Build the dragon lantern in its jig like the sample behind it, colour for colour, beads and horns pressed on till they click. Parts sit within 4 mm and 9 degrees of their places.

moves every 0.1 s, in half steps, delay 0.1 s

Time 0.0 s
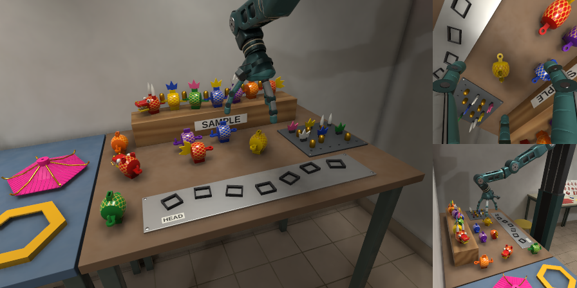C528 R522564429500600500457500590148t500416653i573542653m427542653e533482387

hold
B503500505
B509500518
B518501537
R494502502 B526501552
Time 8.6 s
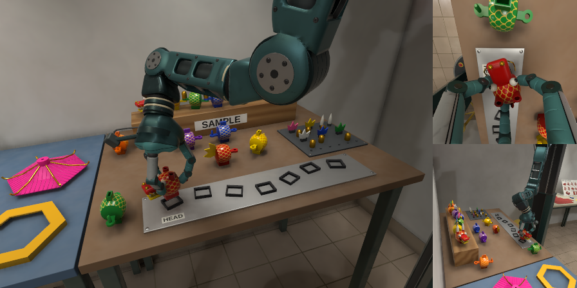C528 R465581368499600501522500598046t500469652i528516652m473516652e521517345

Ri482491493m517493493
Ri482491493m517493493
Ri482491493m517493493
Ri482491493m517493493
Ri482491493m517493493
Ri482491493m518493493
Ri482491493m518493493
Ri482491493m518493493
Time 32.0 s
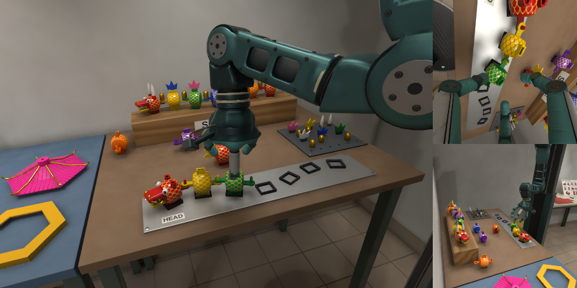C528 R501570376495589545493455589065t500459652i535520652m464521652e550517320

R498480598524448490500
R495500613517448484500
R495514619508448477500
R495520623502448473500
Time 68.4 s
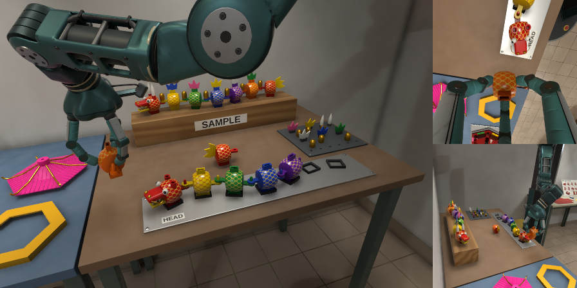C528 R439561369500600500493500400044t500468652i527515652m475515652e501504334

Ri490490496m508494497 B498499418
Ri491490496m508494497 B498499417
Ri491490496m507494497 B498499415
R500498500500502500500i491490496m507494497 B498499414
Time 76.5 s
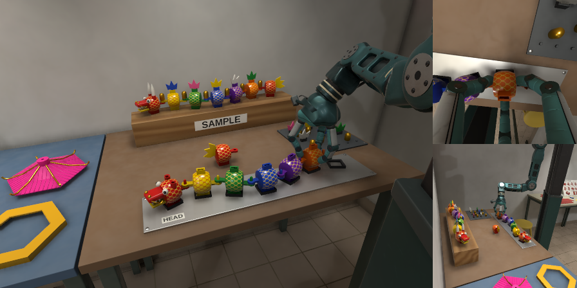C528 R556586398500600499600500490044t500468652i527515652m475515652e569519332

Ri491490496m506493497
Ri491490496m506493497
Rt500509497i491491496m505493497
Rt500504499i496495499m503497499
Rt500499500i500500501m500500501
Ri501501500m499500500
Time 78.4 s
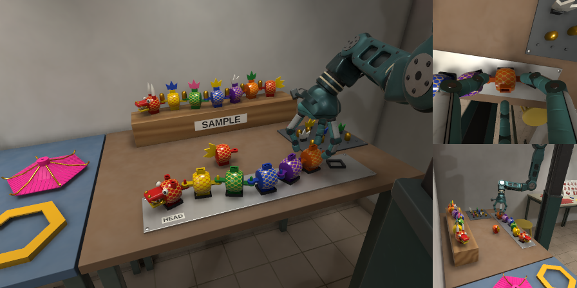C528 R555579398500600499600500494065t500459652i535520653m465520652e569519332

R399464529499450498500
R383484531498448501500
R377498532499448503500
R376506530499450503500
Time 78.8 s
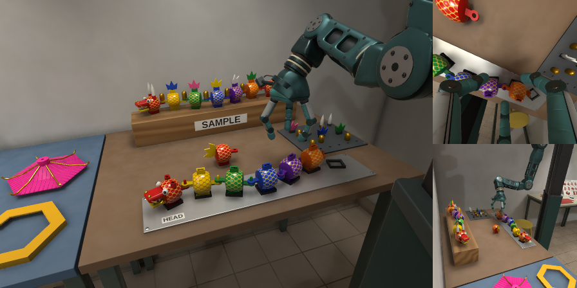C528 R536571404502600499596499527065t500459652i535520653m465520652e565517344

R378510529499452503500
R380512528499450503500
R388512527502452504500
R413512521502462504500
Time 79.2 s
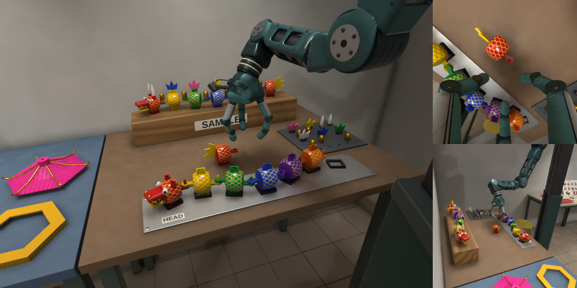C528 R509573410501600499579500561065t500459652i535520653m465520652e552510362

R441508514501474502500
R472504505501486502500
hold
R502500499
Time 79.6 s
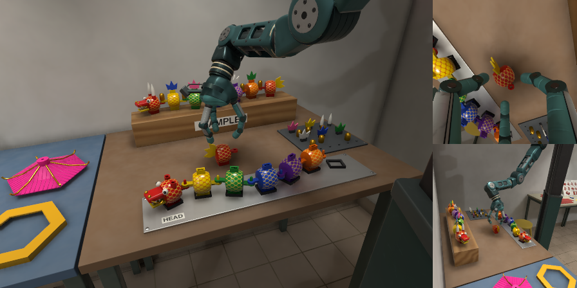C528 R495575413500600500565500576065t500459652i535520653m465520652e541502372

hold
hold
hold
hold
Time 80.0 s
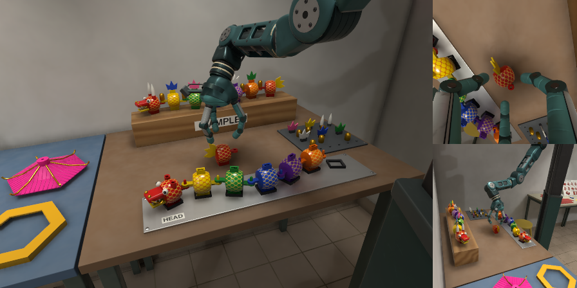C528 R495575413500600500565500576065t500459652i535520653m465520652e541502372

hold
R502518499
R504536498
R503546501
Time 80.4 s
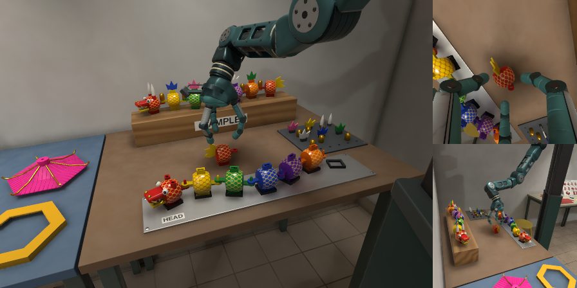C528 R496576413500600500565500576065t500459652i535520653m465520652e541501373

R499546503
R498536501
R500524500502500499500
R502512499
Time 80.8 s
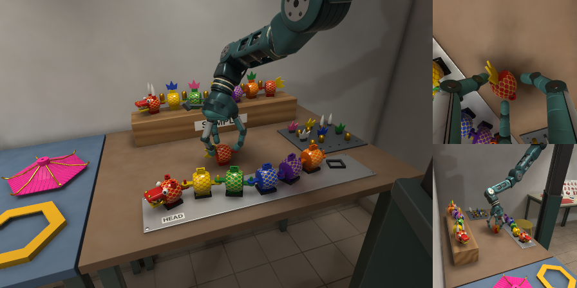C528 R496585413500600500565500576065t500459652i535520653m465520652e538497377

hold
hold
Rt500503500i497498500m502499500
Rt500505500i495497500m504498500
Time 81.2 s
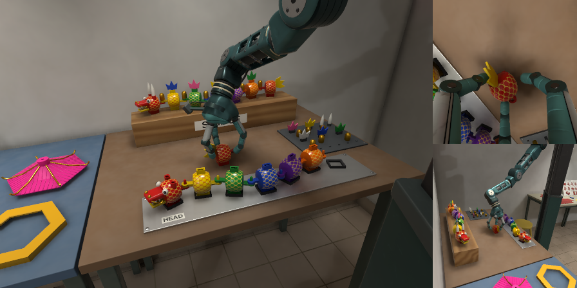C528 R496587413500600501565499576065t500459652i535520653m465520652e538496378

Rt500505500
Rt500505500i495497500m504498500
Rt500505500i495497500m504498500
Rt500505500i495497500m504498500
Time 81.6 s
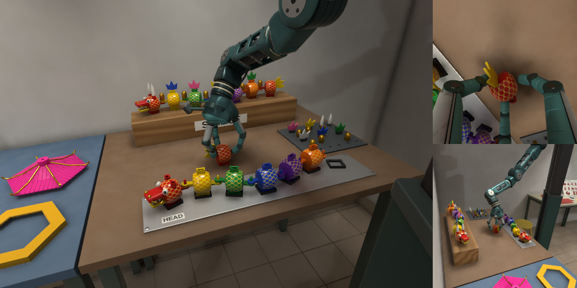C528 R496587413500600500565499576055t500464652i531518653m468518652e538496378

Rt500505500i495497500m504498500
Rt500505500i495497500m504498500
Rt500501500i498499499m501499500
Rt500504498i494497497m505497498
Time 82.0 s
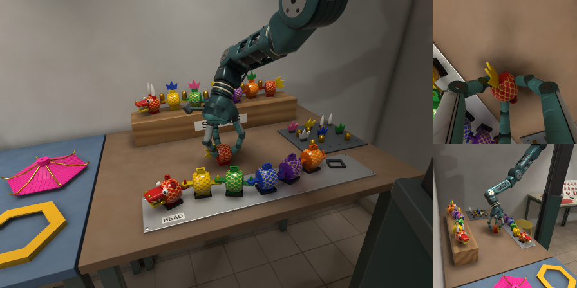C528 R496587413500600500565499576046t500469653i526515653m471517653e538496378

Rt500507497i490494495m510494496
Rt500509497i488493496m512493496
Ri489494496
hold
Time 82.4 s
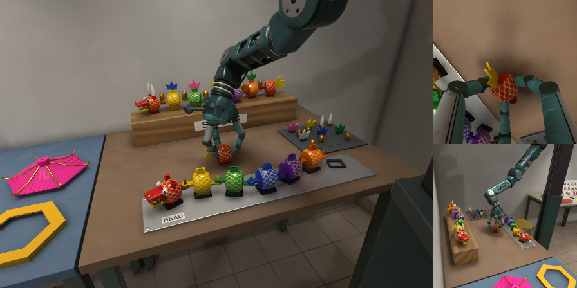C528 R496587413500600500565499576044t500470652i525514652m472516652e538496378

hold
R500480500
R500462500500496500500
R512468502500484500500
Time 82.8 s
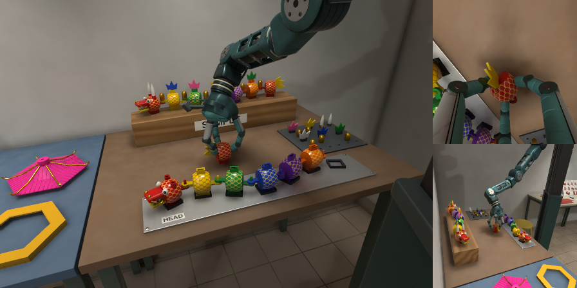C528 R496584413500600501565499576044t500470652i525514652m472516652e538497377

R524484505500468500500
R543494515503450501500
R560500520503434501500
R572500522502426499500
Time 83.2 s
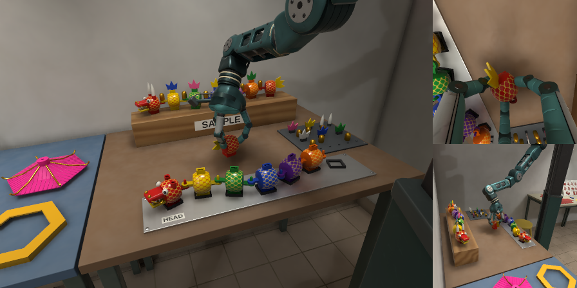C528 R503581415499600502540499592044t500470652i525514652m472516652e540498377

R579498524502426499500
R584498526503426501500
R584500526500426500500
R584500526500424500500
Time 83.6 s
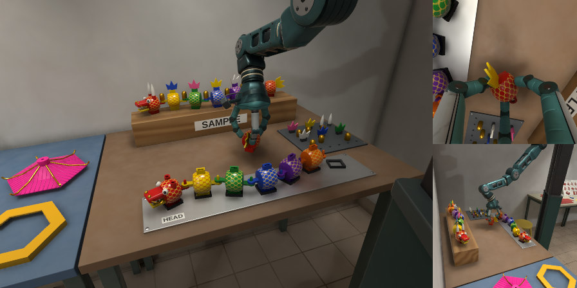C528 R520581421497600502486497599044t500470652i525514652m472516652e544496382

R586500525502424499500
R588500520501426497500
R590498513501426497500
R591492501501424497500
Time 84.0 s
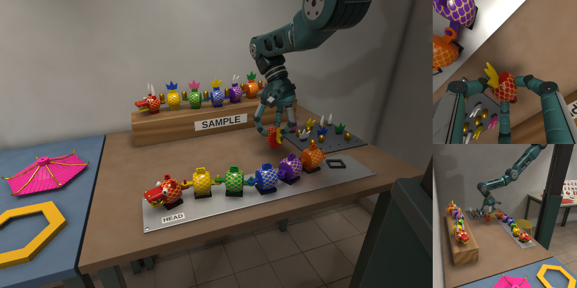C528 R538581425496600500436497577044t500470652i525514652m472516652e549498382

R594486487501424497500m511492496
R597484468500424496500m511492496
R598484455502424495500m511492496
R594488446504424494500m511492496
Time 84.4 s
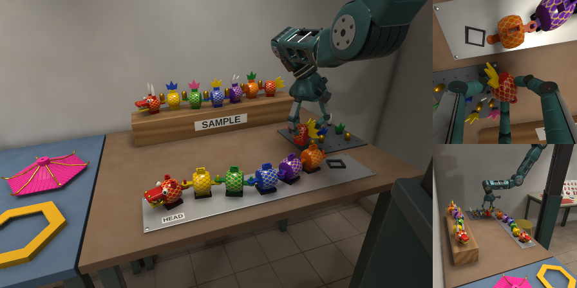C528 R559578421497600498405498531044t500470652i525514652m472516652e558509368

R583492440504424494500m511492496
R562502435503426497500m511492496
R538510435502432499500m511492496
R515514446500446500500m511492496
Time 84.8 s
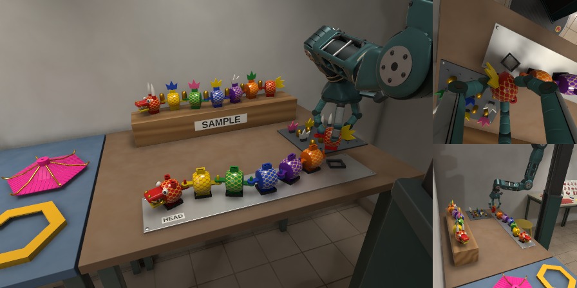C528 R575577408500600499403500477044t500470652i525514652m472516652e566518342

R498512464500464500500m511492496
R495508483500482500500m510492496
R496504495500494500500m510492496
Rm510492496
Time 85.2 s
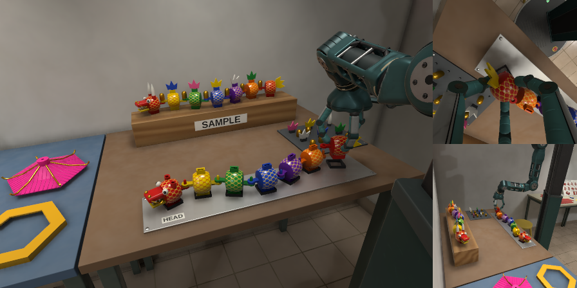C528 R575579402500600499411500455044t500470652i525514652m472516652e568519329

Ri490495497m510492496
Rm510492496
Rm510492496
Rm510492496
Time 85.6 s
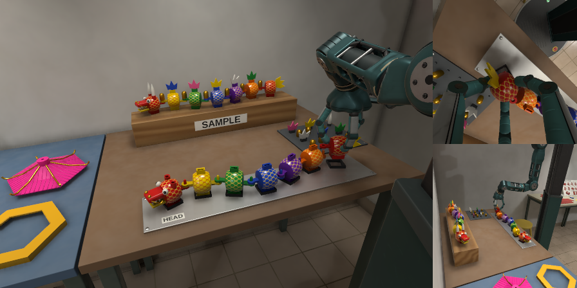C528 R575579402500600499411500455044t500470652i525514652m472516652e568519329

Rm510492496
R500500500m510492496
Rm510491496
Rm510491496
R501504497501498502500m510491496
R503508497m510491496
R503514497502498499500m510491496
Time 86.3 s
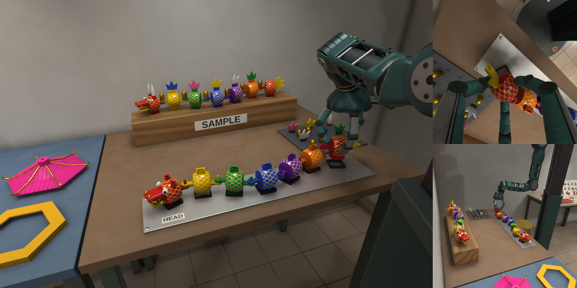C528 R575580401499600500411499454044t500470652i525514653m472516652e568519328

R502518499m510491496
R500520500500500500500m510491496
R501518502m510491495
R500516500m510491495
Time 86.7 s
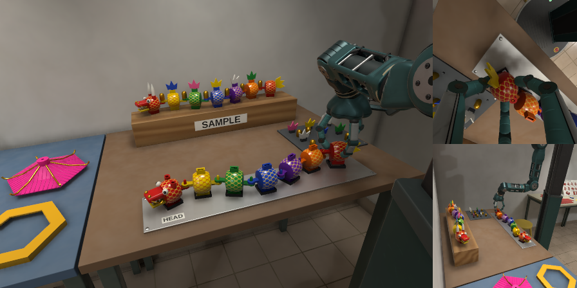C528 R575584401500600500411500454044t500470652i525514653m472516652e569519328

R500514500m510491496
R500510500m510491496
Rm510491496
Rm510491496
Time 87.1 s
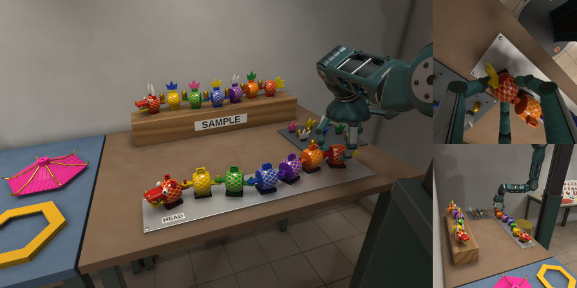C528 R575586401500600500411500454044t500470652i525514652m472516652e568519328

Rm510491496
Rt500506498i493496497m508493497
Rt500502499i497499499m503498499
Rt500499500i501500500m499500500
Rt500499500m499501500
Rt500498500i502501500m499501500
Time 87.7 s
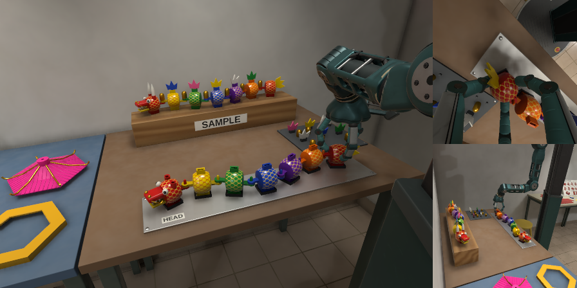C528 R575586401500600500411500454046t500469652i526515652m471517652e568519328

Rt500498500i502501500m498501500
Rt500494500i507504500m495503500
Rt500494500i507504500m495503500
Rm497502500
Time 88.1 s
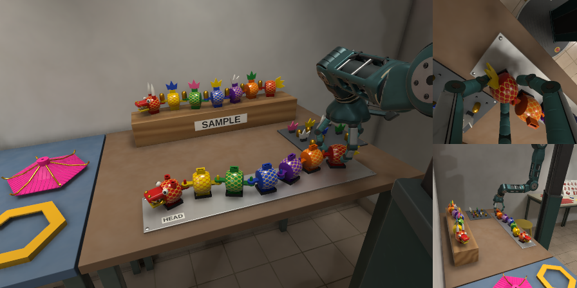C528 R575586401500600500411500454055t500464652i530517653m468519652e568519328

Rm500500501
Rm501500500
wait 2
R500486500
R500474500
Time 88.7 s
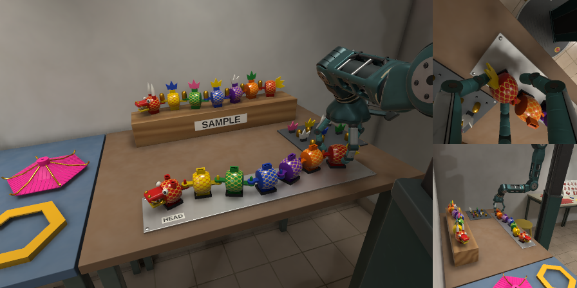C528 R575586401500600500411500454061t500461652i534520653m467519652e568519328

R500472500
R500476500
R500486500
hold
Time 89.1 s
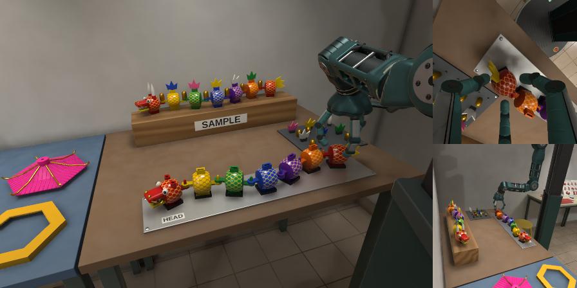C528 R575580401500600500411500454061t500461652i534520653m467519652e569519328

hold
R512478512498500501500t500502500i497499500m502499500
R524458527496498500500t500508500i493496500m507496500
R539452547496496500500t500511500i489494500m510494500
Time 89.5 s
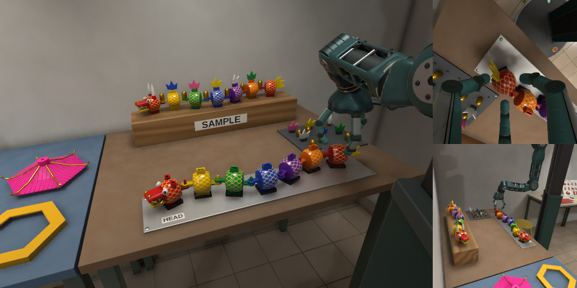C528 R576579402499600500411499454060t500461652i534519653m467519652e568519329

R549462566497496499500t500511500i489494500m510494500
R558488587499496498500t500511500i490494500m510494500
R561516600499494498500t500503499i496498498m503498499
R560536603502494499500t500501500i498499500m501500500
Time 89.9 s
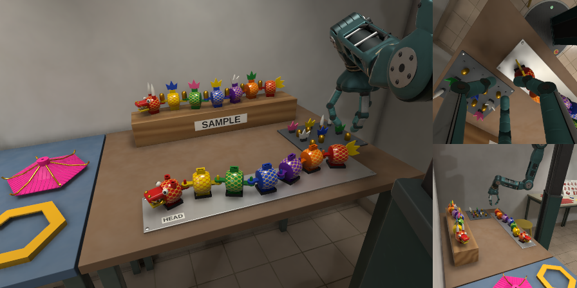C528 R586571415500600498413499452035t500475652i522513653m477513652e569518343

R555544596504494500500t500499500i499500500m501500500
R541540574506496500500t500504500i495497499m505497499
R527530549504496500500t500501500i499499500m501500500
R514516522i499499500m501500500
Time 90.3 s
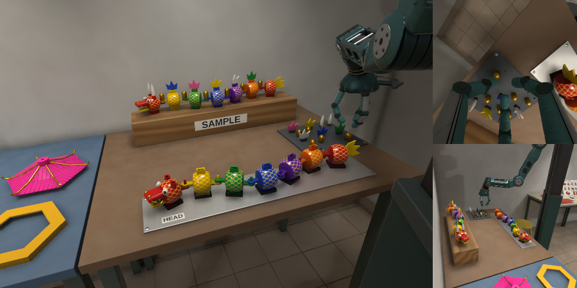C528 R598579435500600499415499448029t500476652i519511652m480512652e573512362

Rt500503499i495497499m504498499
Rt500500501i500500501m500500501
R497500499502500499500t500503499i496498498m504498498
Rt500500501i503502501m499501501
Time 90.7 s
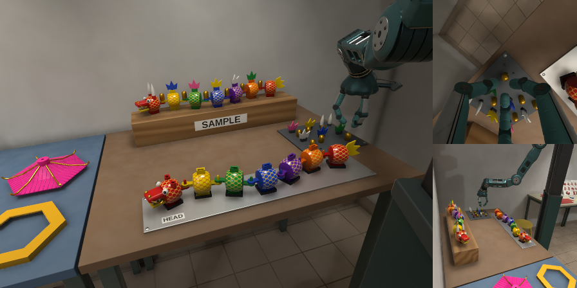C528 R600581438499600500415499447023t500479652i515509652m483510651e575510365

hold
hold
R498516501
R497532499499500498500
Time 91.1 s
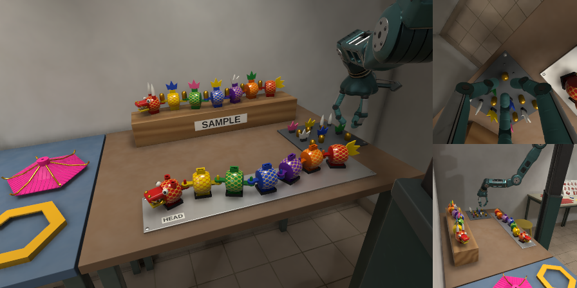C528 R599581438500600500415500447025t500479653i518510652m482510652e574511365

R497540499
R498538501
R500530500
R500522500
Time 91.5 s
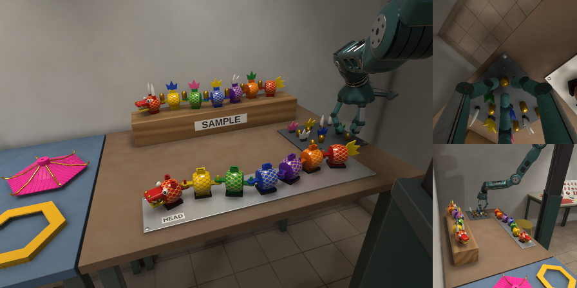C528 R599589438500600500415500447025t500479653i518511652m482510652e574509368

R500512500
hold
hold
Rt500503500i498499500m502499500
Rt500505500i496498500m504498500
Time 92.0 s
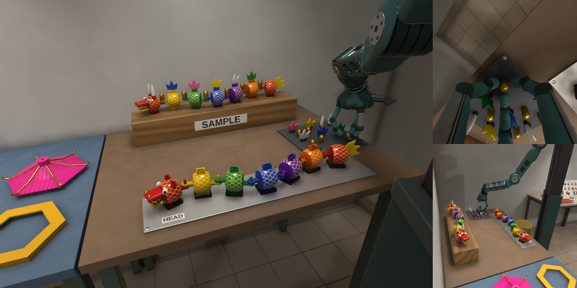C528 R599592438500600500415500447025t500479653i518511652m482510652e575509369

Rt500505500
Rt500505500i496497500m504498500
Rt500505500i496497500m504498500
Rt500501500i499500500m504498500
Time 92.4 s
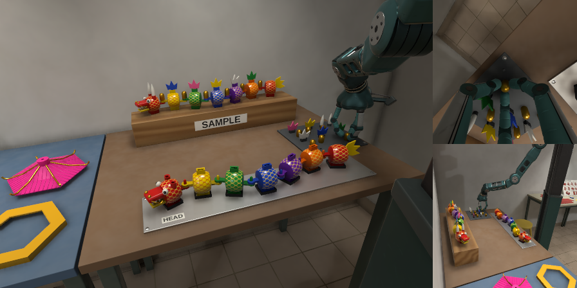C528 R599592438501600500415500447017t500484653i515509653m485508652e575509369

Rt500503498i496498498m503498498
Rt500509495i488493493m511494494
Rt500513493i484491490m514492491
Rt500512494i485491491
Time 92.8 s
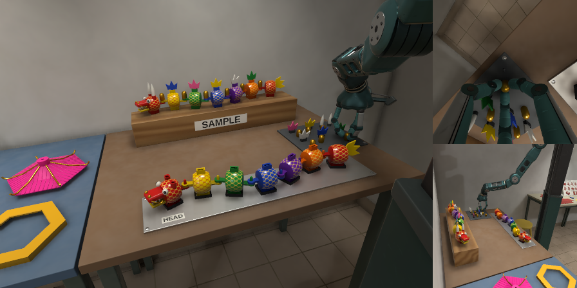C528 R599592438501600500415500447014t500485652i514508653m487507652e575509369

hold
Rt500511495
hold
hold
R500482500
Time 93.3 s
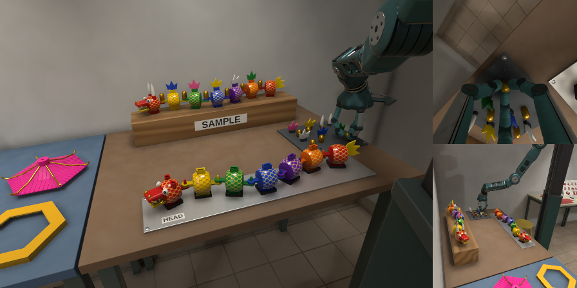C528 R599592438501600500415500447012t500486652i513508652m488507652e575509369

R495464498
R469464487497498499500
R439472473497496497500
R411472463495494498500t500512494i485491491m514492492
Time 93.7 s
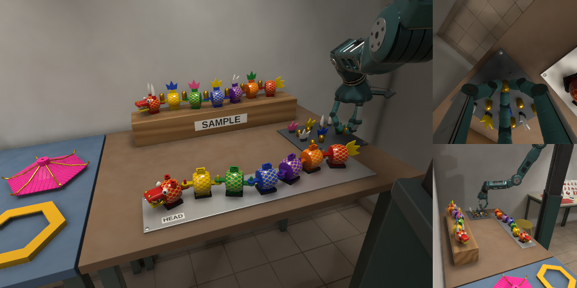C528 R595586436501600499416500446012t500486652i513508652m488507652e573511365

R395470457495494498500t500513493i483490490m516491490
R386474454496494500500t500515492i481488488m518490489
R385478452496492500500t500516492i480488487m519489488
R383482453496492500500
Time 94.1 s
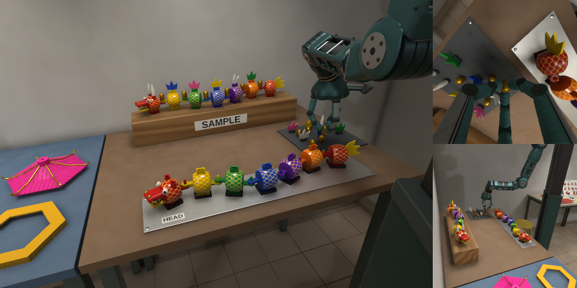C528 R572580427503600496418500442012t500486652i513508652m488507652e566515355

R383484453496492502500
R383486453497492503500
R381486454499492503500
R382486451498492501500
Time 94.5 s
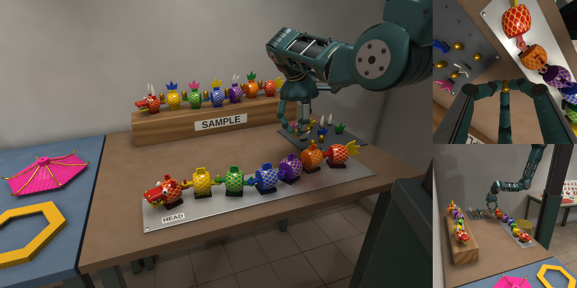C528 R547576417503600495422499437012t500487652i513508652m488507652e560516349

R382486451499490503500
R382488451499490503500
R382488451500492504500
R383488449502492504500
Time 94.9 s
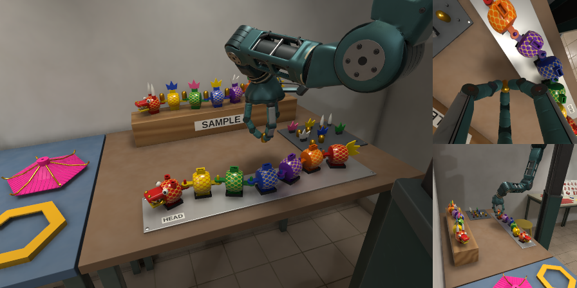C528 R522573406503600495427499432012t500487652i513508652m488507652e553515347

R385486446502490504500
R386488445501490502500
R387490443502490504500
R390494437502490504500
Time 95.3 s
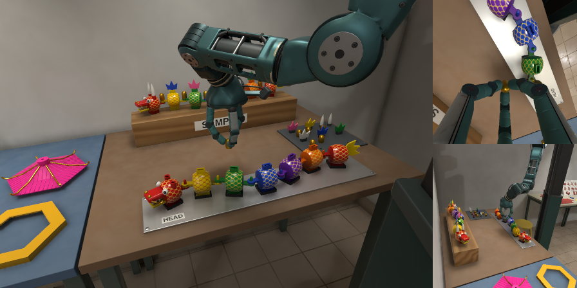C528 R497571394502600497432500427012t500487652i513508652m488507652e541512347

R395500435502490504500t500514493i482489489m517491490
R412512433501490502500t500515492i480488487m519490488
R432524435503490501500i480488487m519490488
R459532454i480488487m519490488
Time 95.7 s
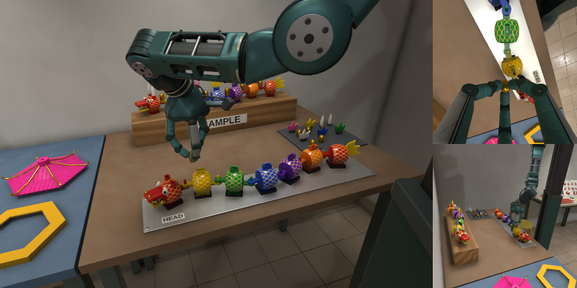C528 R477572380501600499437500422012t500486652i513508652m488507652e528507345

R486532476500496500500i480488487m519490488
R498522490t500513494i483489490m516492491
R501508497t500510495i486491492m513493493
Ri486491492m513493493
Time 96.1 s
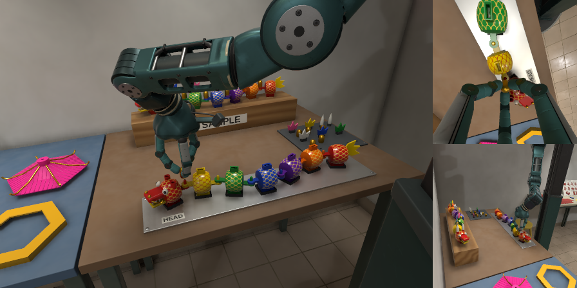C528 R473578375501600500439501420012t500486652i513508652m488507652e523505342

Rt500511495i486491492m513493493
Ri486491492
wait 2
R501508502t500516491i479487487m520489487
R501518502499500503500t500520489i475485483m524487484
